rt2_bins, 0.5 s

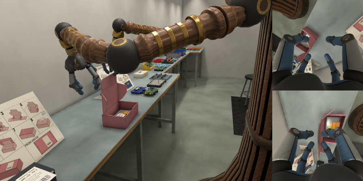R 770 -42 1102, 22 1 -97, -72 67 -16, 43, tips 0 -32 178, 30 0 178, 0 31 178, -31 0 178. L 769 239 1086, -13 -24 -96, 13 96 -26, 84, tips 0 52 179, 52 0 179, 0 -52 179, -52 0 179. Base. Camera 179 1040 1362, 36 -88 -31, -93 -36 -4

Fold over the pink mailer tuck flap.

0 128 128 105 128 128 128 216 128 132 129 125 128 129 128 125 129 131 128 129 128 128 128 128 128 128 146 128 128 128 128 128 128 128 128 128 128 128 128 128 128 128
